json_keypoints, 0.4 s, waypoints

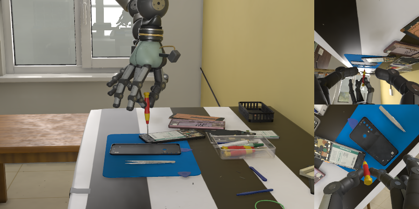R 347 44 808, -6 -8 -100, -71 -70 10, 5, tips 0 -13 144, 23 78 145, 0 10 146, -23 78 145. L 348 270 788, 0 -71 -71, 100 0 0, 29, tips 0 24 129, 23 -102 129, 0 -23 131, -23 -103 129. Base. Camera 321 -1054 1051, 4 97 -22, 100 -4 0
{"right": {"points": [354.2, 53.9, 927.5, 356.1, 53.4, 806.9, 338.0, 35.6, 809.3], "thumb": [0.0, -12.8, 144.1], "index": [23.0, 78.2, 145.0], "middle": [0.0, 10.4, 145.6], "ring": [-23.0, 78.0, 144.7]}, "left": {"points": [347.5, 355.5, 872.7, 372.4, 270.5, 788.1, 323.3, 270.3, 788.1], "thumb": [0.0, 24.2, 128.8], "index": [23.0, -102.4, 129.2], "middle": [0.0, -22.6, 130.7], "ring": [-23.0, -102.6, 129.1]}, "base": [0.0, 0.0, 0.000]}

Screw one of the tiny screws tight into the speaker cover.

{"right": {"points": [343.6, 54.1, 928.1, 344.6, 51.5, 807.7, 347.4, 31.9, 809.8], "thumb": [0.0, 6.0, 134.7], "index": [23.0, 77.9, 145.1], "middle": [0.0, -17.9, 129.3], "ring": [-23.0, 78.3, 144.6]}, "left": {"points": [347.8, 355.0, 872.9, 372.7, 270.2, 788.1, 323.6, 270.0, 788.0], "thumb": [0.0, 24.1, 128.8], "index": [23.0, -101.6, 130.0], "middle": [0.0, -22.7, 130.7], "ring": [-23.0, -102.6, 129.2]}}
